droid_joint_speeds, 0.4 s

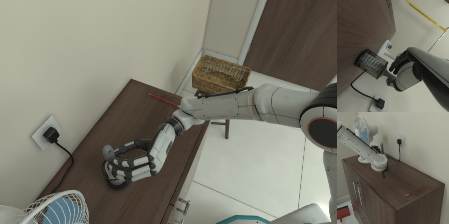R joints -22 32 106 -65 -101 -16, 486 477 136, 26 96 -12, -96 25 -9, 26, tips 22 42 176, 30 89 179, 5 89 178, -18 88 173, -39 86 155. Torso joints 460. Camera 149 459 797, 56 -24 -80, -35 -93 3

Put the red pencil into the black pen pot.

[0.12, -0.14, 0.15, -0.04, -0.10, 0.03, 0.59, 0.000, -0.028, 0.000, 0.000, 0.027, -0.003, 0.000, 0.030, -0.003, 0.000, 0.032, -0.001, 0.000, 0.045, 0.000, 0.000]
